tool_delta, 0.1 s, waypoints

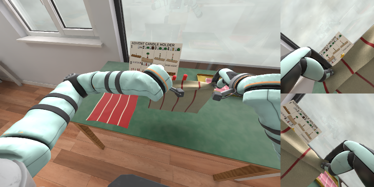R 287 291 318, 7 91 42, 16 -42 89, 0, tips 13 37 102, 14 48 105, 3 47 104. L 68 291 357, 8 91 42, -16 43 -89, 0, tips 12 -36 103, 16 -48 105, 4 -46 104. Base. Head 15 38. Camera 587, -3 72 69, 100 4 0

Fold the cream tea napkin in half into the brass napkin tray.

R503500499t503519490i503484493m501495497 L497501499t503479489i500516492m500506497 B508489499 E501500
